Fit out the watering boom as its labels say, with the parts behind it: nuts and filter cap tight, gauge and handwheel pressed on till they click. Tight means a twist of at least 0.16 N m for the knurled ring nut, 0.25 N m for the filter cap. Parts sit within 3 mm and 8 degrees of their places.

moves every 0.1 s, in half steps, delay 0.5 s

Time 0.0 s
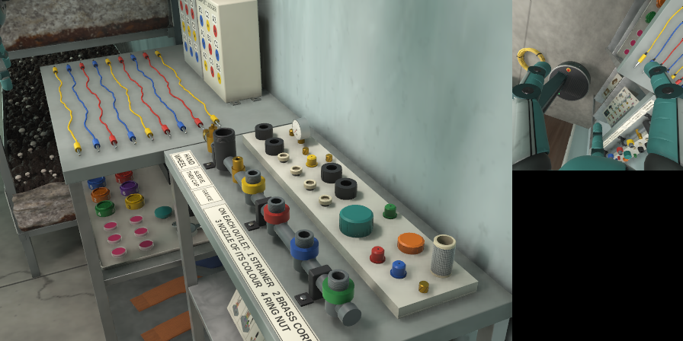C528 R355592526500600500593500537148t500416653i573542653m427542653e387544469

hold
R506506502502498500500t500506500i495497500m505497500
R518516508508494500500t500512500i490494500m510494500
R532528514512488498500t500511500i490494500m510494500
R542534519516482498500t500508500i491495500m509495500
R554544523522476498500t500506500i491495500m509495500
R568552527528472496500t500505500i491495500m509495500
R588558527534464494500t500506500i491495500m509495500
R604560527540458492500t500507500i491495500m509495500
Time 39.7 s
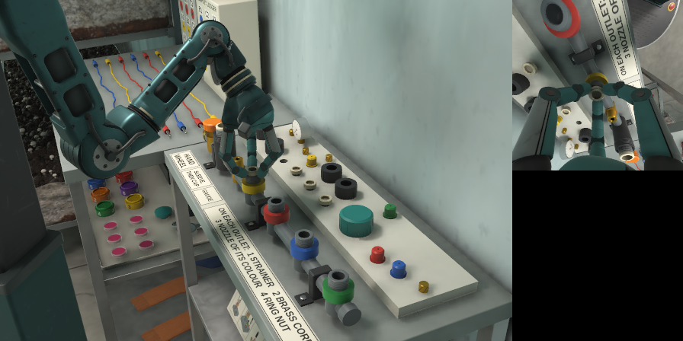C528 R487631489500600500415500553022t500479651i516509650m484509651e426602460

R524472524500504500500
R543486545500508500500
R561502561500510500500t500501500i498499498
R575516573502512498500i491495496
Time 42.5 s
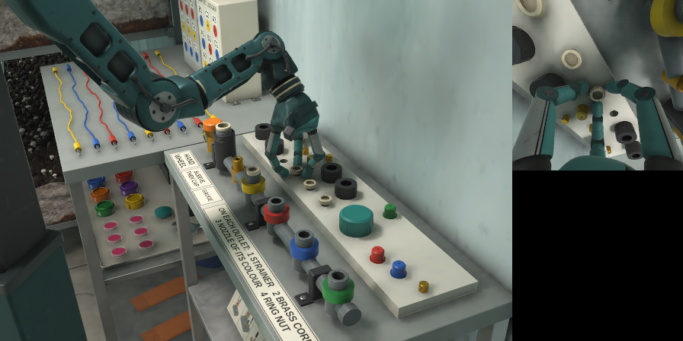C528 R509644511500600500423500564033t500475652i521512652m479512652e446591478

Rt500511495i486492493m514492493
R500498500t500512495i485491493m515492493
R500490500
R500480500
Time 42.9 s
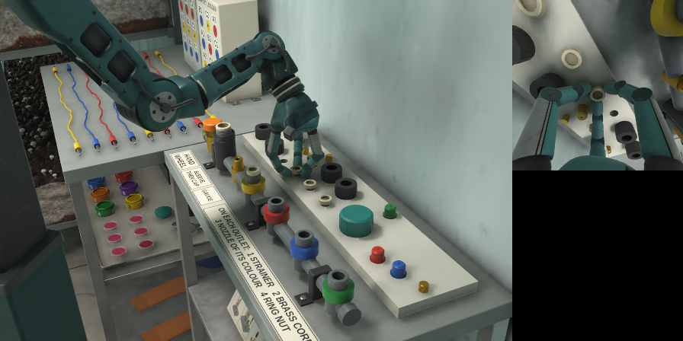C528 R509644511500600500423500564024t500479652i518510652m482510652e446591478

R500472500i486492492
R498466492
R494462476
R489462452
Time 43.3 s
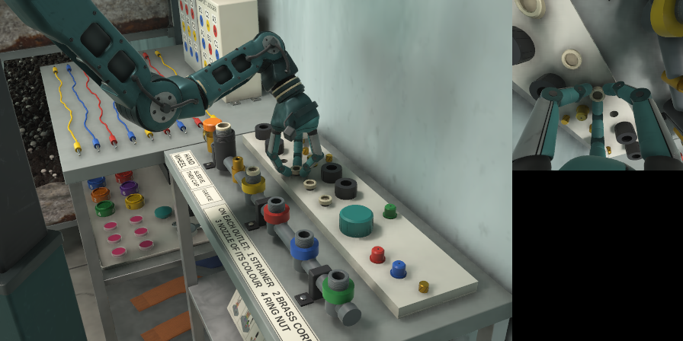C528 R508643511500600499423500564019t500482651i515509651m485509651e446591478

R483460428
R477460408500502500500
R473462396
R473464392
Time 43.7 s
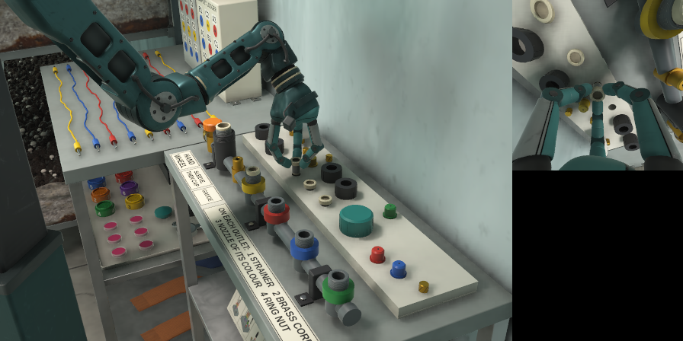C528 R508637509500600500423500564019t500482651i515509651m485509651e445591477

R473466392
R477470402
R479478416
R483486434
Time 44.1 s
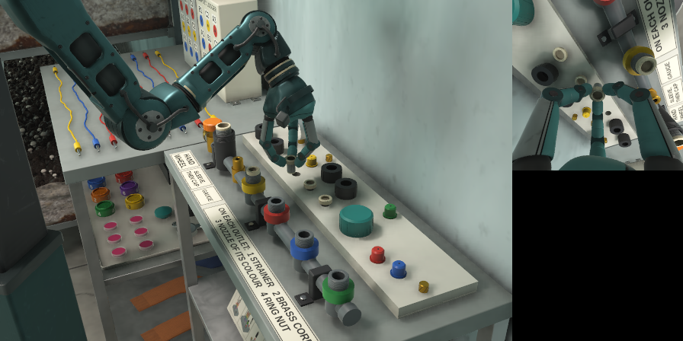C528 R504628491500600500424500564019t500482651i515509651m485509651e440596468

R489494450
R492500468
R496504484
R498504494500502500500
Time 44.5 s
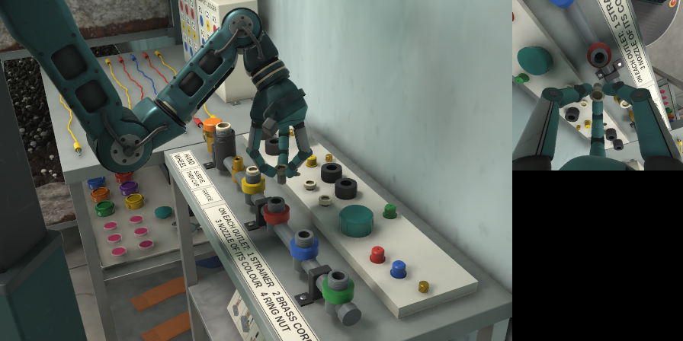C528 R499622471500600500424500564019t500482651i515509651m485509651e435600459

hold
hold
R500510500
R500520498
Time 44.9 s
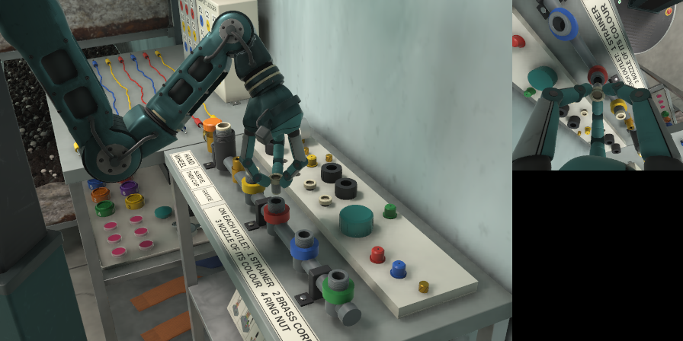C528 R497622463500600500423500564019t500482651i515509651m485509651e432601456

R500526498
R500526500
R500526502
R500524502
